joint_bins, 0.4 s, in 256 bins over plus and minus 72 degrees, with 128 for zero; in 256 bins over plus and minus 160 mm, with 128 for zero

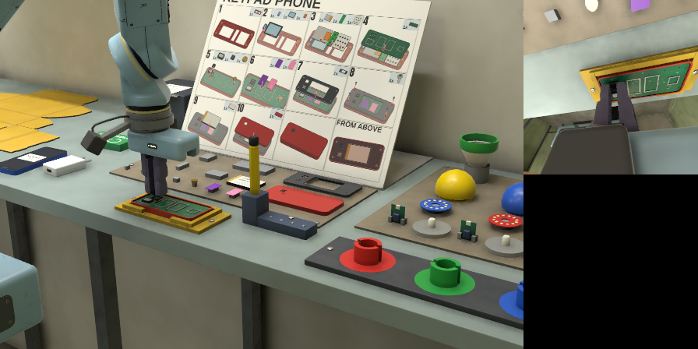R joints 47 38 46 132 -67 38 35, 424 -71 29, 0 0 -100, 0 -100 0, 9. Torso joints 524. Base. Camera -332 -830 421, 76 56 -34, 59 -81 -2

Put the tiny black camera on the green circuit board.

128 128 127 128 127 127 129 31 128 128 128 128
